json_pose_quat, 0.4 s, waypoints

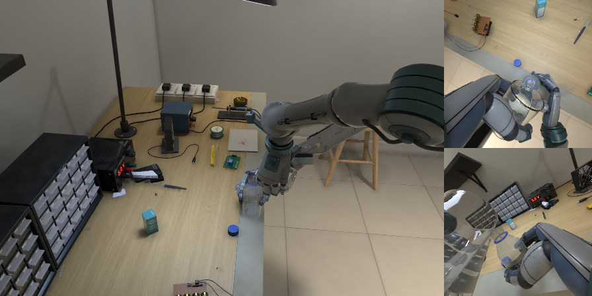R 629 143 59, -20 92 -32, 98 21 -1, 45, tips 16 14 122, 21 74 123, 5 74 123, -12 75 120, -28 70 108. L 577 116 152, 8 -70 -71, -2 -71 70, 64, tips 14 -9 122, 21 -91 122, 5 -84 123, -13 -86 120, -28 -84 106. Camera 287 832 760, 44 -70 -57, -85 -53 0
{"right": {"position": [0.629, 0.143, 0.059], "rotation": [0.454, -0.513, -0.632, -0.363], "gripper": 0.045, "thumb": [0.016, 0.014, 0.122], "index": [0.021, 0.074, 0.123], "middle": [0.005, 0.074, 0.123], "ring": [-0.012, 0.075, 0.120], "little": [-0.028, 0.070, 0.108]}, "left": {"position": [0.577, 0.116, 0.152], "rotation": [0.381, 0.924, 0.007, 0.039], "gripper": 0.064, "thumb": [0.014, -0.009, 0.122], "index": [0.021, -0.091, 0.122], "middle": [0.005, -0.084, 0.123], "ring": [-0.013, -0.086, 0.120], "little": [-0.028, -0.084, 0.106]}}

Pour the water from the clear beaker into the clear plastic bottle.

{"right": {"rotation": [0.447, -0.514, -0.635, -0.365], "gripper": 0.030, "thumb": [0.016, 0.034, 0.118], "index": [0.021, 0.062, 0.121], "middle": [0.004, 0.068, 0.121], "ring": [-0.012, 0.073, 0.119], "little": [-0.027, 0.069, 0.108]}, "left": {"rotation": [0.382, 0.923, 0.011, 0.029], "gripper": 0.048, "thumb": [0.015, -0.028, 0.120], "index": [0.021, -0.088, 0.123], "middle": [0.004, -0.075, 0.122], "ring": [-0.012, -0.082, 0.120], "little": [-0.028, -0.083, 0.106]}}
